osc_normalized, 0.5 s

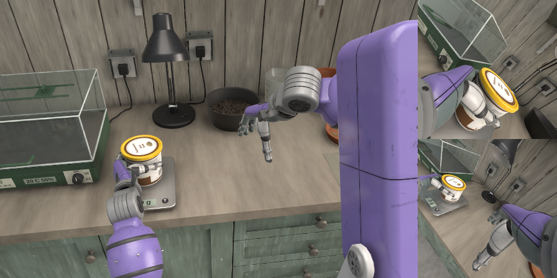R 558 58 209, 0 3 -100, 94 35 1, 96, tips 15 -11 123, 21 104 125, 4 104 126, -12 105 122. L 679 348 92, 78 -57 -26, -58 -81 1, 96, tips 14 6 125, 20 -108 121, 3 -105 125, -13 -105 122. Camera -70 228 707, 80 -7 -60, -11 -99 -2

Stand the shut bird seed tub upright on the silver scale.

[0.000, 0.000, 0.000, 0.000, 0.000, 0.000, -1.00, 0.000, 0.000, 0.000, 0.000, 0.000, 0.000, 0.000, 0.000, 0.000, 0.000, 0.000, 0.000, -0.019, 0.007, -0.057, -0.027, -0.073, 0.000, -0.71, 0.000, 0.000, 0.000, 0.000, 0.000, 0.000, 0.000, 0.000, 0.000, 0.000, 0.000, 0.000]
